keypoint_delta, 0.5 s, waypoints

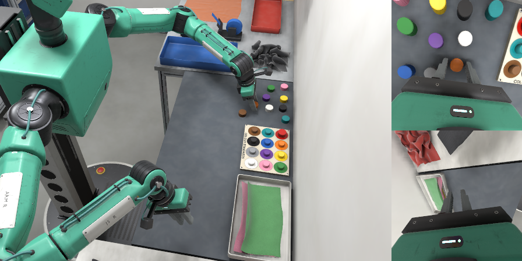R -34 940 494, 42 91 -7, -89 42 16, 20. L 241 1075 1097, 34 94 -6, -18 0 -98, 44. Base. Camera 1092, 0 75 66, 100 0 0

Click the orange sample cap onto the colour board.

R500500500 L501500500502500518496500484 B500500500
